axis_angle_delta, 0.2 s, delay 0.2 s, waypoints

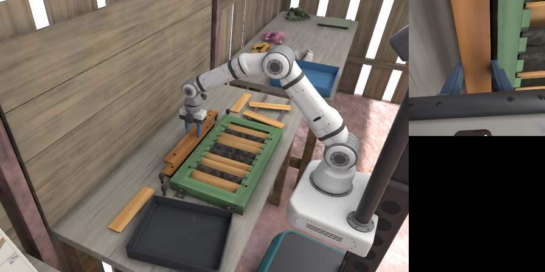R 660 70 888, -2 0 -100, -100 -9 2, 43. Base. Camera 13 1078 1733, 41 -70 -58, -86 -52 2

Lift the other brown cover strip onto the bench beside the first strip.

position: 5.2 0.4 -0.2; rotation: 0.01 -0.95 0.33 0.9; gripper: 2.9
